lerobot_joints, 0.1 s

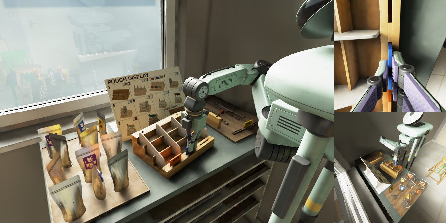R joints 49 107 -70 140 116 -89 -7, 481 130 73, 0 1 -100, -98 -19 -1, 4. Torso joints 601. Base. Camera -20 571 585, 74 -48 -48, -55 -84 0
{"j1.pos": 48.5, "j2.pos": 107.2, "j3.pos": -69.8, "j4.pos": 140.0, "j5.pos": 116.0, "j6.pos": -88.8, "j7.pos": -6.8, "grip.pos": 3, "t1.pos": 601.3, "forward.pos": 0.0, "left.pos": 0.0, "turn_left.pos": 0.0}

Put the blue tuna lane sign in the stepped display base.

{"j1.pos": 48.3, "j2.pos": 106.9, "j3.pos": -70.8, "j4.pos": 140.4, "j5.pos": 115.0, "j6.pos": -88.4, "j7.pos": -6.5, "grip.pos": 0, "t1.pos": 600.9, "forward.pos": 0.1, "left.pos": 0.0, "turn_left.pos": 0.0}
